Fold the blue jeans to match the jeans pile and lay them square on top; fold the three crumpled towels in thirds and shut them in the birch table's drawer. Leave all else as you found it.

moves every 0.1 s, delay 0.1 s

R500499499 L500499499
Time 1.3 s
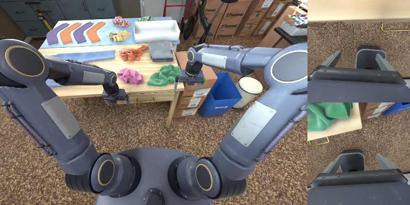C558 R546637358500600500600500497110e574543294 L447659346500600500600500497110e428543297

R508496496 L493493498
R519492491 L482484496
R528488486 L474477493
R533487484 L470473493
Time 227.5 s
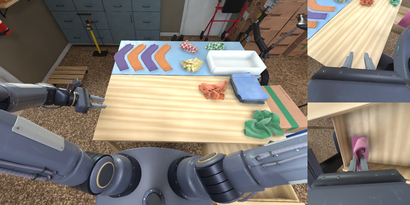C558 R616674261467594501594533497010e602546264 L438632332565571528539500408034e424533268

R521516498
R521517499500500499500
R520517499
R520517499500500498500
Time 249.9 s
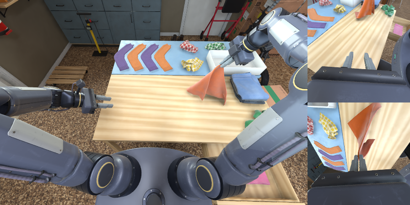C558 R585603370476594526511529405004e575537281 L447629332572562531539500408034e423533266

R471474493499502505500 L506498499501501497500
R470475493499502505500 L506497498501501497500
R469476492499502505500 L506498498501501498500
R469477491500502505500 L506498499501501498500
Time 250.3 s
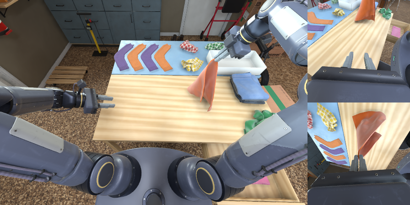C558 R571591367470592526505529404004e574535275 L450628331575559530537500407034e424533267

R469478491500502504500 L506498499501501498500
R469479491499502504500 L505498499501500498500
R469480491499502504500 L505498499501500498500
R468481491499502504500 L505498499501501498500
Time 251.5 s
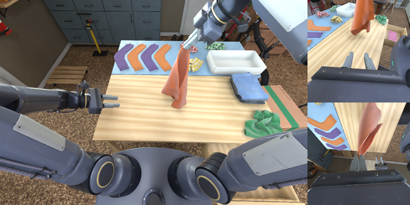C558 R529569356456586526492525404004e571532265 L457627331581551529534500406034e424534270

R484494494
R495497497500500501500
R500499499
hold
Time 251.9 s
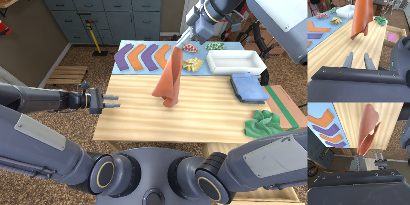C558 R523567354454585526490525404004e571531265 L457627331581550529534500406034e424534271

hold
hold
hold
hold
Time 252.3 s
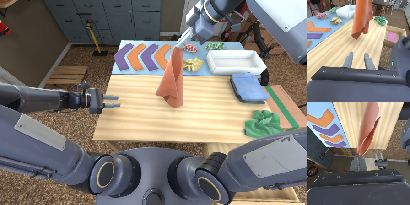C558 R523567355454585526490525404004e571531265 L457627331581550529534500406034e424534271

R501500499
hold
hold
hold
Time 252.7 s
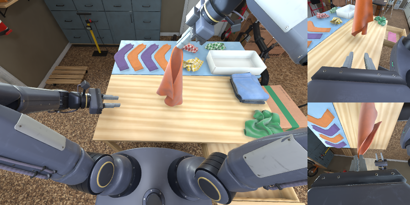C558 R523567355454585526490525404004e571531265 L457627331581550529534500406034e424534271

hold
hold
hold
hold
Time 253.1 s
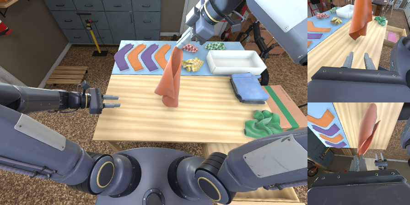C558 R523567355454585526490525404004e571531265 L457627331581550529534500406034e424534271

hold
hold
hold
hold
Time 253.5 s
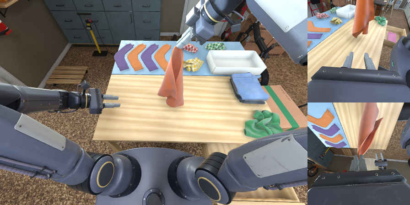C558 R523567355454585526490525404004e571531265 L457627331581550529534500406034e424534271

hold
hold
hold
hold
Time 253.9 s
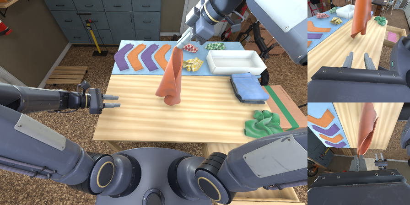C558 R523567355454585526490525404004e571531265 L457627331581550529534500406034e424534271

hold
hold
hold
hold
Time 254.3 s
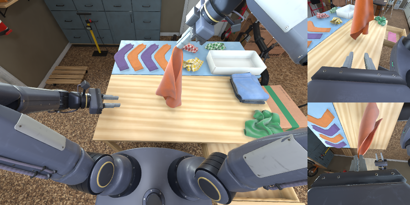C558 R523567355454585526490525404004e571531265 L457627331581550529534500406034e424534271

hold
hold
hold
hold
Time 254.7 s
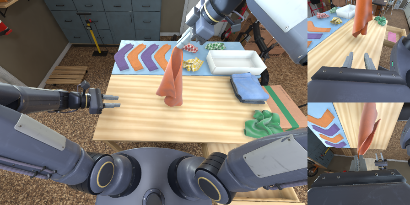C558 R523567355454585526490525404004e571531265 L457627331581550529534500406034e424534271

hold
hold
hold
hold
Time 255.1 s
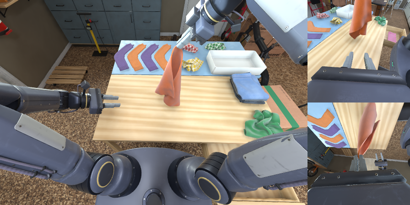C558 R523567355454585526490525404004e571531265 L457627331581550529534500406034e424534271

hold
hold
hold
hold
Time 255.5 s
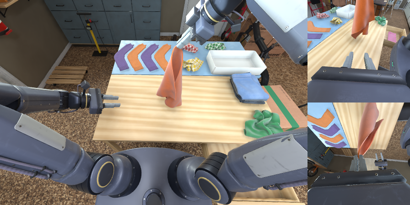C558 R523567355454585526490525404004e571531265 L457627331581550529534500406034e424534271

hold
hold
hold
hold
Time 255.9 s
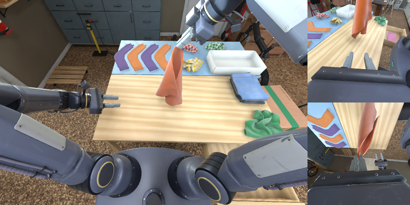C558 R523567355454585526490525404004e571531265 L457627331581550529534500406034e424534271

hold
hold
hold
hold
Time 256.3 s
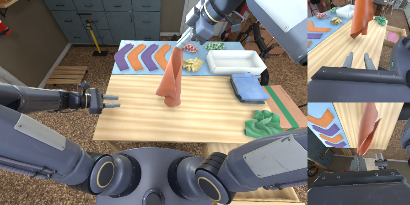C558 R523567355454585526490525404004e571531265 L457627331581550529534500406034e424534271

hold
hold
hold
hold
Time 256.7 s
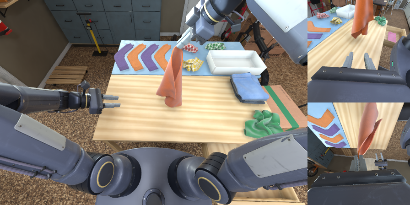C558 R523567355454585526490525404004e571531265 L457627331581550529534500406034e424534271

hold
hold
hold
hold
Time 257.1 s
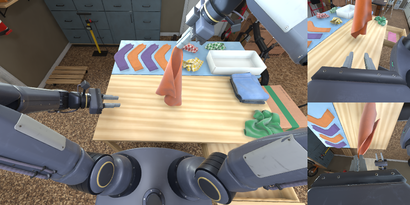C558 R523567355454585526490525404004e571531265 L457627331581550529534500406034e424534271

hold
R499499501500504500500 L502499499500499500500
R498499504500507500500 L503499499500497500500
R497499505500508500500 L504499499500496499500
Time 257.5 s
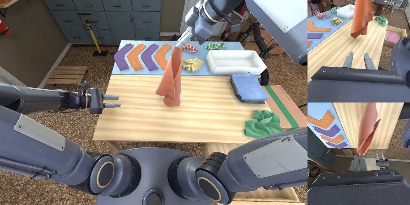C558 R523567355455585528487525404004e570531264 L458627331581550530535500406034e424534270

R497499505500508500500 L504498500500496499500
R497499505501508500500 L505498500500497500500
R498499505501509500500 L506499500501497500500
R498499505500510500500 L506499500501496500500
